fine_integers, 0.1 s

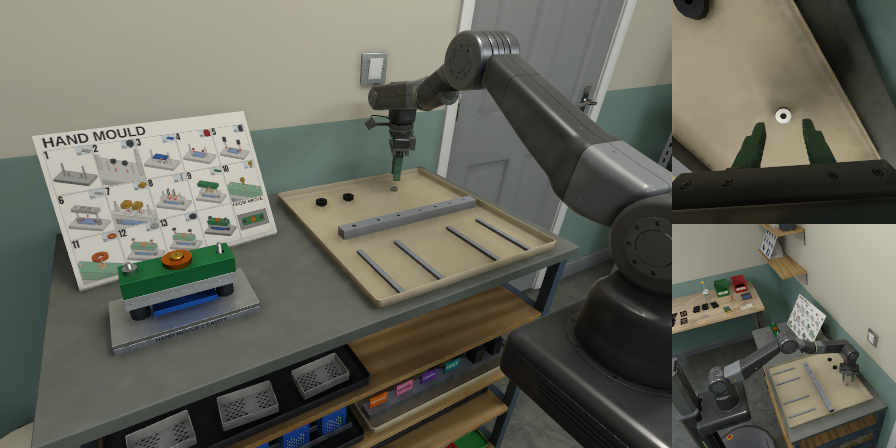R 800 -112 58, -1 0 -100, 87 -50 -1, 42. Base. Camera -113 575 499, 77 -42 -48, -46 -89 3
80004,-11249,5791,-27124,-15751,50,4182,0,0,0

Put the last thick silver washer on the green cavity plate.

79919,-11207,5059,-27166,-15773,34,4182,-9,2,-2
